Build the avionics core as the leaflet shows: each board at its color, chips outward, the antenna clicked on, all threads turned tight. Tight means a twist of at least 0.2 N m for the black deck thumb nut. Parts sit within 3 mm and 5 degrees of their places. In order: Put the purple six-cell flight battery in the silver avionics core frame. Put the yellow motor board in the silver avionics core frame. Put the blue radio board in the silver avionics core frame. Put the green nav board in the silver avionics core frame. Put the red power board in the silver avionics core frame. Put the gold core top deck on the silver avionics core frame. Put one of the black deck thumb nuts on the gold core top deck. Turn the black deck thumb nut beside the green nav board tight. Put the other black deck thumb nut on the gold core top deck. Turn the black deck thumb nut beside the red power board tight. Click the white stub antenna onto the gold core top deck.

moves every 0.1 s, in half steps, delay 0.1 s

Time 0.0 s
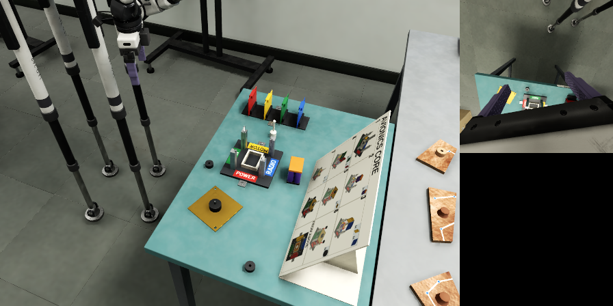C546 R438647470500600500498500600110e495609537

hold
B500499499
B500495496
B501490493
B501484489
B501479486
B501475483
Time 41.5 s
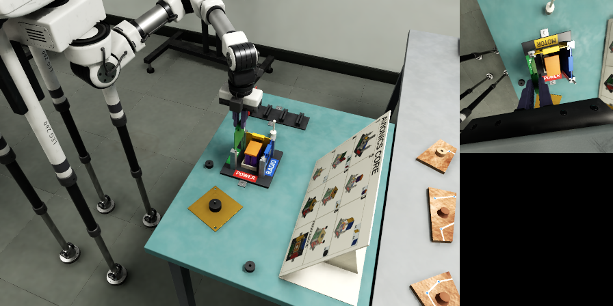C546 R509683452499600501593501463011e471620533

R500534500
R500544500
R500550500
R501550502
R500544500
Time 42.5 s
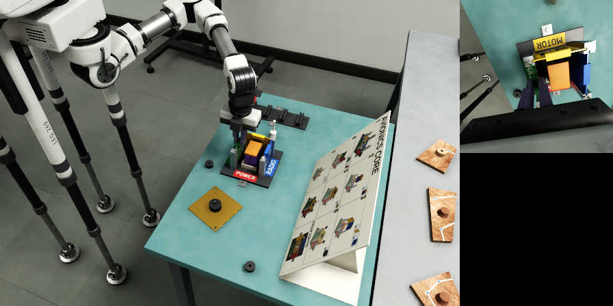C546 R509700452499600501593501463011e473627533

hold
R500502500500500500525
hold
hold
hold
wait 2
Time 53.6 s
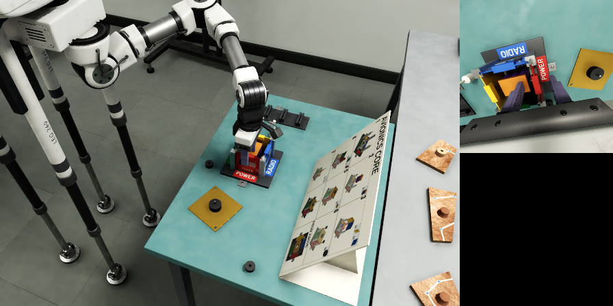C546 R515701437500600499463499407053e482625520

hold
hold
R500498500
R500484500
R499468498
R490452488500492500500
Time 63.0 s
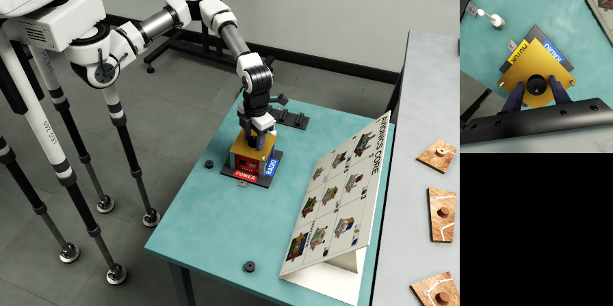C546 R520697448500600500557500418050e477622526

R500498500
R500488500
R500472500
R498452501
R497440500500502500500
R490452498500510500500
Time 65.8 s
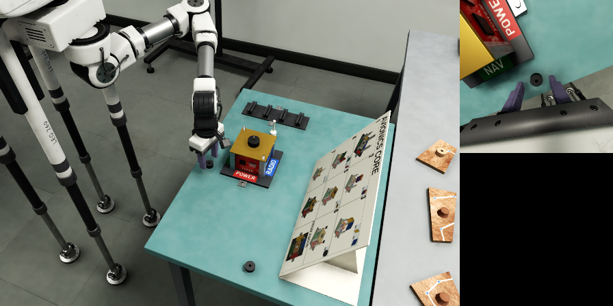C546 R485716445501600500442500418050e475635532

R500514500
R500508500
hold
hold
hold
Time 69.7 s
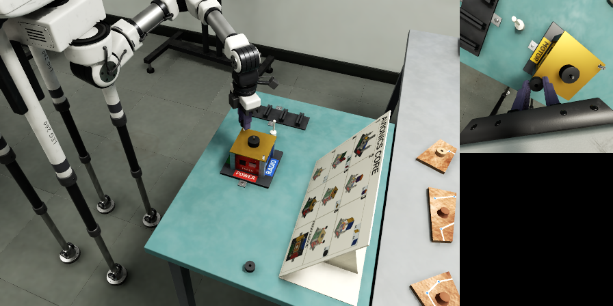C546 R513692463501600499542499409026e465621539

R500508500
R500508500
hold
hold
hold
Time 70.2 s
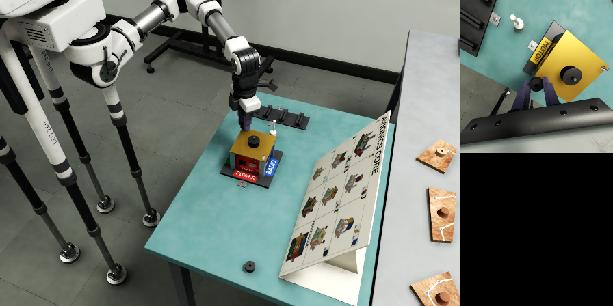C546 R513694463501600499542499409026e465622539

R500504500
R500506500
R500506500
R500506500
hold
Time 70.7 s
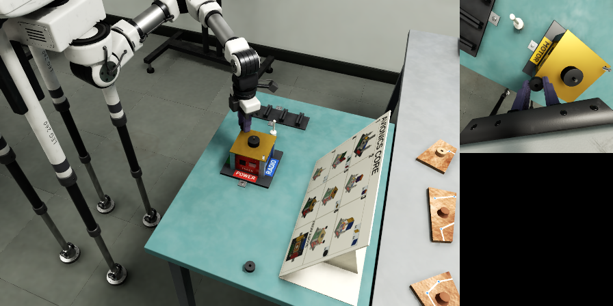C546 R513695463501600500542499409026e465622539

hold
R500502500500550500500
R500502500500598500500
R500502500500618500500
R500502500500620500500
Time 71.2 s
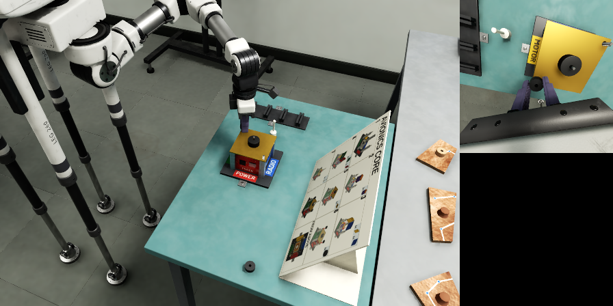C546 R513695463501600499487499401026e465625540

R500502500500622500500
R500502500500622500500
R500502500500622500500
R499502498500620500500
R499502498500620500500e504526502
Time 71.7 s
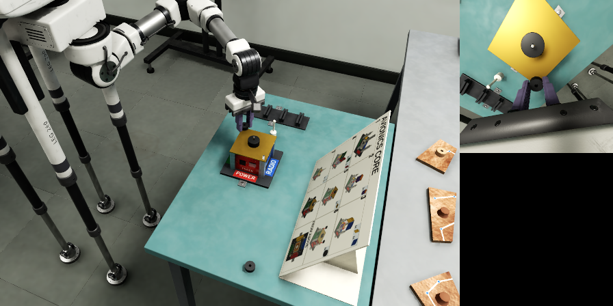C546 R513695463500600499406499467026e466630540

R499502498500620500500
R499502498500622500500
R497502500500622500500
R497502500500620500500
R497502500500620500500
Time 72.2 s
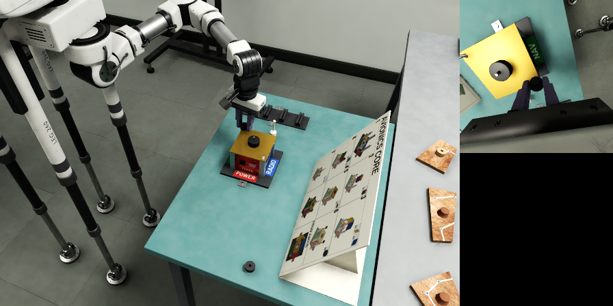C546 R513695463499600500428499570026e467634540

R497502500500620500500
R497502500500620500500
R498502501500620500500
R498502501500622500500
R498502501500622500500
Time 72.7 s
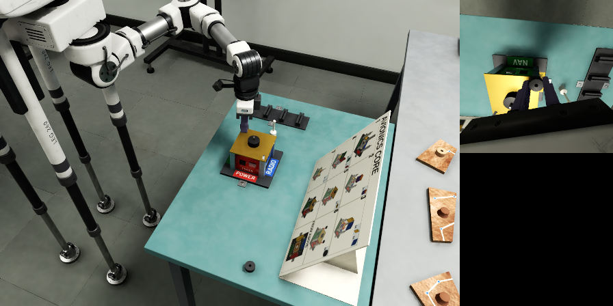C546 R513695463500600501530499595026e467637540

R498502501500612500500
R498502501500570500500
R498500501500528500500
hold
hold
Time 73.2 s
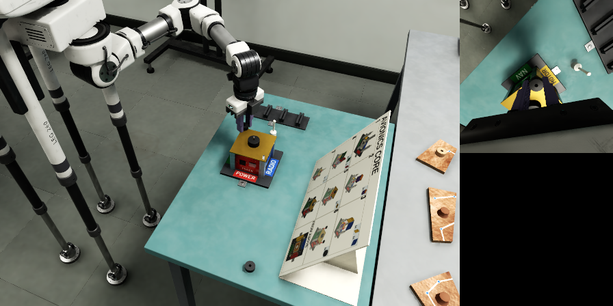C546 R513695463500600501575499566026e467638540

R498502501500498500510
R498502501500498500508
hold
hold
hold
hold
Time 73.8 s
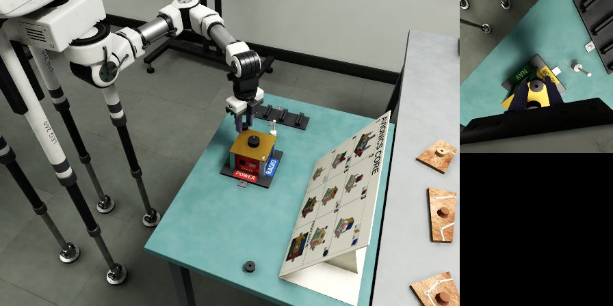C546 R513695463500600501575499566034e467638541

R500498500500492500500
R500498500500450500500e502504499
R500500500500406500500
R500500500500384500500
R500500500501380502500
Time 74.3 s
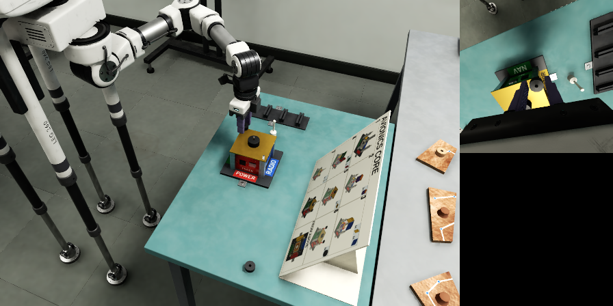C546 R513695463500600501527499596034e467637540

R500498500500380500500
R500500500500380500500
R500500500500378500500
R500500500500378500500
R500500500500380500500
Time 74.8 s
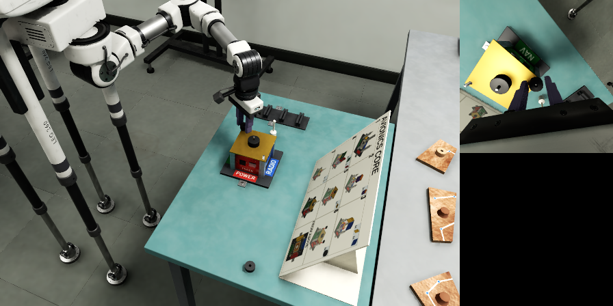C546 R513695463499600501426499567034e467634540

R500500500500380500500
R500498500500380500500e495494504
R500500500499380498500
R500500500499378498500
R500500500500378500500
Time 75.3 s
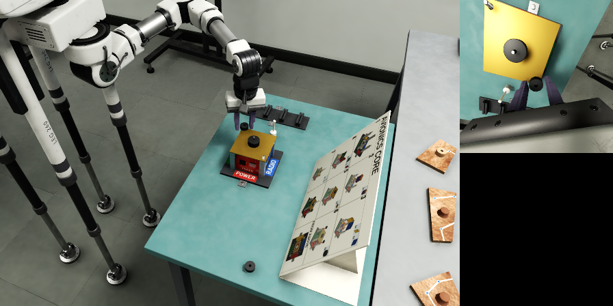C546 R513695463500600499407499464034e466631541

R500500500498380501500
R500500497498380501500
R500500500500380500500
R500500500500380500500
R500500500500380500500e499482496
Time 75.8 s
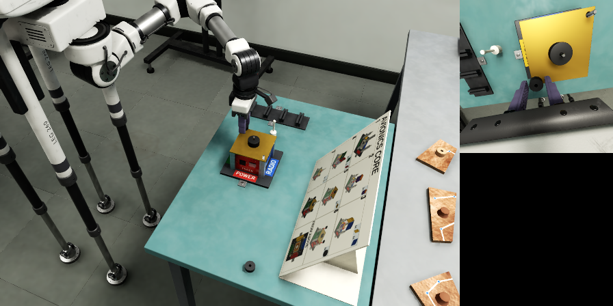C546 R513695463501600499490499400034e465625540

R500500500500378500500
R500500500500378500500
R500500500500380500500
R500500500501380502500
R501500502500380500500e499478493
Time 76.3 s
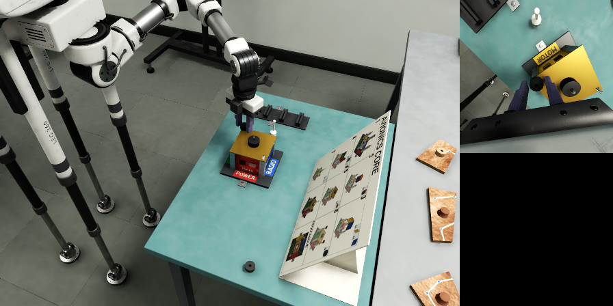C546 R513695463501600500585499447034e465619538

R501498502500380500500
R498500501500388500500
R500500500500428500500
R500500500500472500500
hold
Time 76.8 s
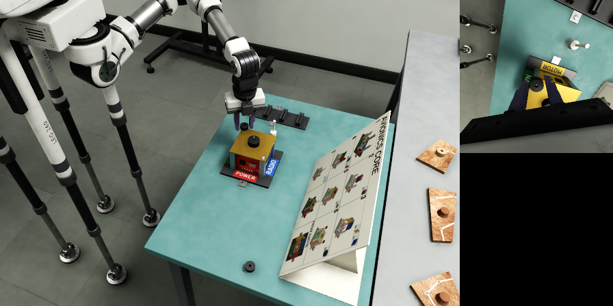C546 R513695463501600501598499520034e465614536

hold
R499500498500502500466
hold
hold
hold
hold
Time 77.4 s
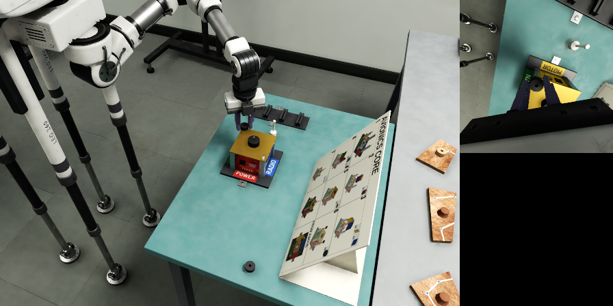C546 R513695463501600501598499520026e465614536

hold
R500500500500508500500
R500500500500548500500
R500500500500592500500
R500500500500616500500
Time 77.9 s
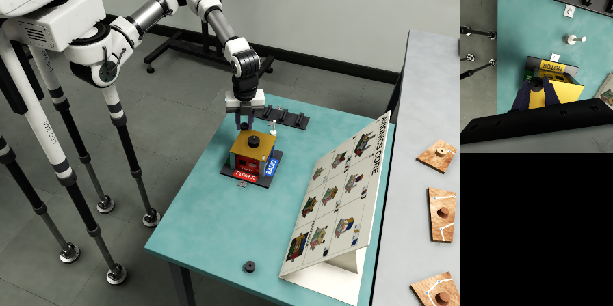C546 R513695463502600501599499486026e465616537

R500500500500620500500e502534512
R499500498500620500500
R499502498500620500500
R499502498500620500500
R499502498500620500500
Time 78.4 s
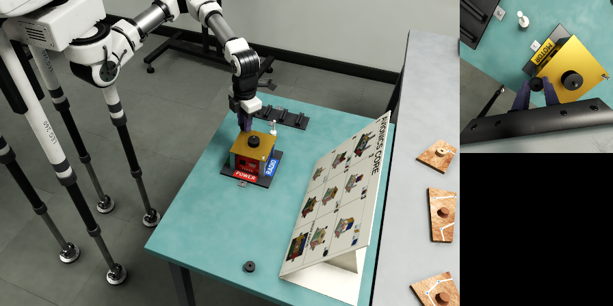C546 R513695463501600499532499405026e465623540

R497502500500622500500
R497502500500622500500
R497502500500620500500
R497500500500620500500
R497500500500620500500
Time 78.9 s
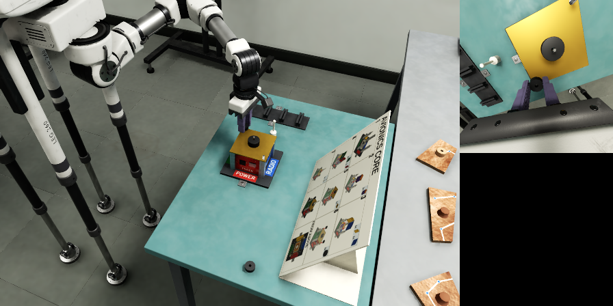C546 R513695463500600498430499429026e466628540

R497500500500620500500e503526503
R498500501500620500500
R498500501500620500500
R498500501500622500500
R498500501500622500500
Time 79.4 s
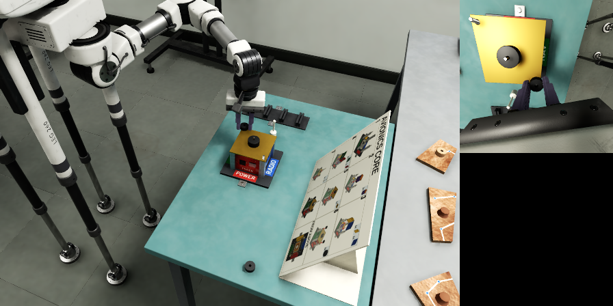C546 R513695463499600499405499531026e467633541

R498500501500620500500
R498500501500620500500
R498500501500620500500
R498500501500620500500
R498500501500620500500
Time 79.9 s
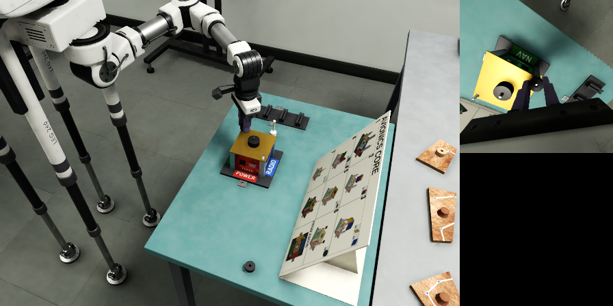C546 R513695463499600501484499599026e467636540

R500500500500620500500
R500500500500620500500
R500500500499612498500
R500500500500572500500
R500500500500528500500
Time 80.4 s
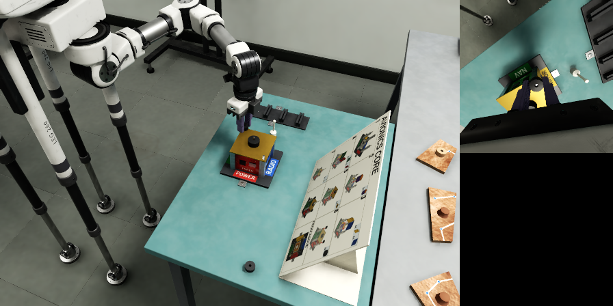C546 R513695463500600502572499569026e467638540

hold
hold
R500500500500500500510
R500500500500500500508
hold
hold
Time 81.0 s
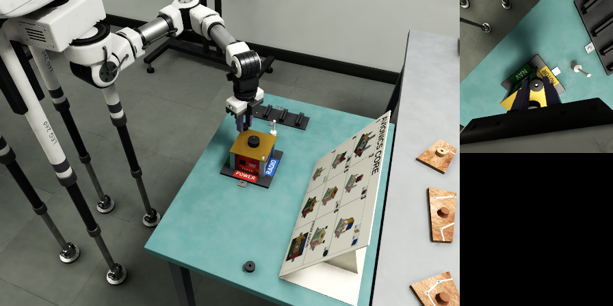C546 R513695463500600502574499568036e467638540

R500500500500492500500
R500500500500452500500
R500500500500408500500
R500500500500386500500e500496500
R500500500500382500500
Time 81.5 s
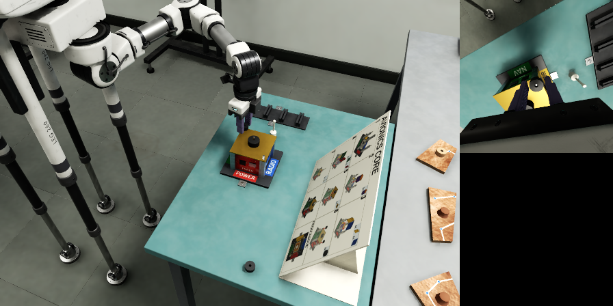C546 R513695463500600502537499593034e467637540

R500500500500380500500
R500500500500380500500
R500500500500382500500
R500500500500382500500
R500500500500380500500e497496503
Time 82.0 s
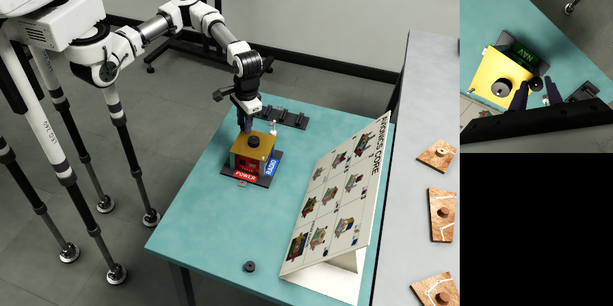C546 R513695463498600501435498576034e467634540

R500500500500380500500
R500500500499382498500
R500500500500382500500
R500498500500382500500
R500500500500382500500
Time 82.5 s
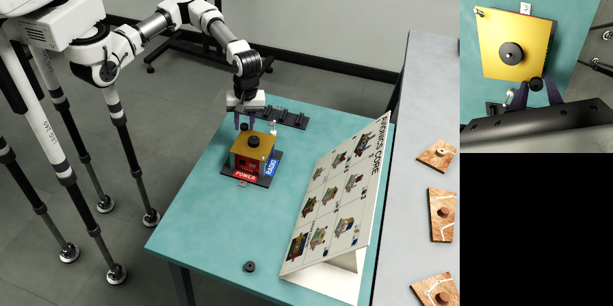C546 R513695463499600499403499477034e466631540

R500500500500380500500
R500500500500380500500
R500500500500382500500e497486500
R500500500500382500500
R500500500500382500500
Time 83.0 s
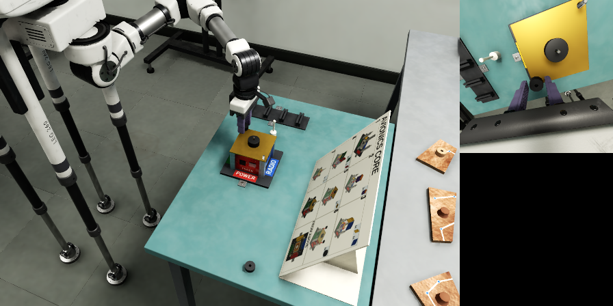C546 R513695463500600499475499403034e465626540

R500500500500380500500
R500500500500380500500
R500500500500382500500e501482492
R500500500500382500500
R500500500500390500500
